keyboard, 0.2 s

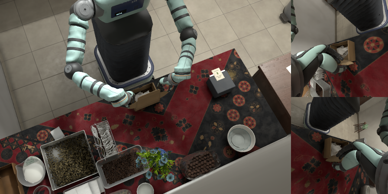R -30 1430 488, 14 94 -31, 38 24 89, 23, tips 13 22 104, 18 57 105, 4 58 105. L 159 1430 569, 14 94 -31, 91 -24 -33, 18, tips 13 -24 104, 17 -54 106, 3 -54 105. Base. Camera 2318, 3 94 35, 100 -4 0

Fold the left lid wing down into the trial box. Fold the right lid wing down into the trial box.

R> d1 f8 s2 x9 thumb 0 5 0 index 0 -5 0 middle 0 -4 0 L> d1 f9 s2 x5 thumb 0 -4 -1 index 0 1 -1 middle 0 1 -1
